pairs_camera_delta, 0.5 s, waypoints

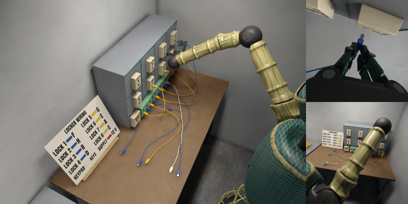R 213 -410 1718, 33 -67 66, 0 -70 -71, 14. Base. Camera 1265, 0 -71 -71

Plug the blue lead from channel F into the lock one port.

position x=-1 y=+0 z=+0 grip=-14 | base forward=+0 left=+0 turn_left=+0.0
